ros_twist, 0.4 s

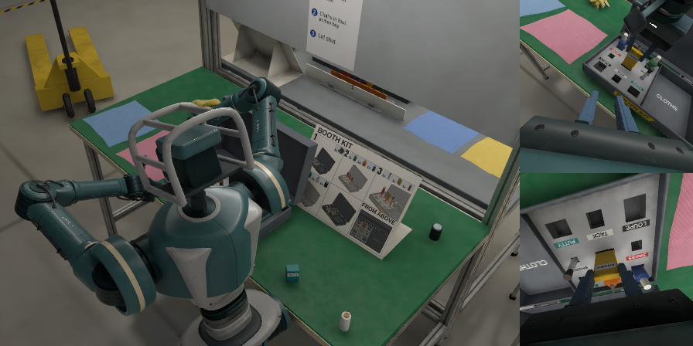R 474 -349 906, 1 -21 -98, 100 2 0, 43. L 450 -145 948, 33 -67 -67, -87 -48 5, 30. Base. Camera -687 476 2094, 56 -52 -65, -68 -74 1

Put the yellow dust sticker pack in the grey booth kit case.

right_twist: {linear: {x: 0.000, y: -0.001, z: -0.008}, angular: {x: 0.00, y: 0.00, z: 0.00}}
right_gripper: {position: 0.039}
left_twist: {linear: {x: 0.000, y: 0.000, z: 0.000}, angular: {x: 0.00, y: 0.00, z: 0.00}}
left_gripper: {position: 0.030}
cmd_vel: {linear: {x: 0.000, y: 0.000}, angular: {z: 0.000}}
